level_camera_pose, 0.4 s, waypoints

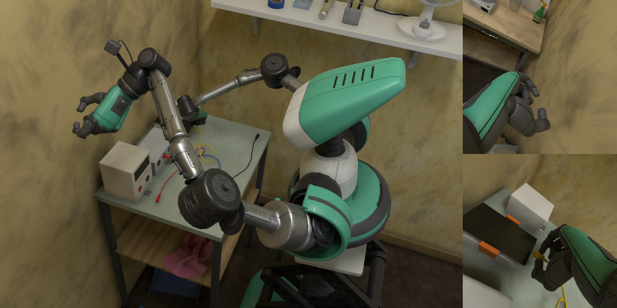R -97 1064 1287, -6 100 3, 31 -1 95, 2, tips 18 34 106, 18 58 108, 7 44 64, -10 41 57, -22 41 52. L -318 608 755, -86 46 24, 5 -39 92, 14, tips 17 -27 107, 17 -67 108, 6 -44 74, -10 -40 66, -22 -39 60. Base. Camera 1901, 4 68 73, 100 -6 0
R476766572494600503531499595002t500500500i500500500m500500500r500500500l500500500 L421652439414546524505461592014t500500500i500500500m500500500r500500500l500500500 B500500500

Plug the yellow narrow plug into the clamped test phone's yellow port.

R475766572494600503531499595000t500503499i501495498m500500501l501500501 Lt499500500l501500500
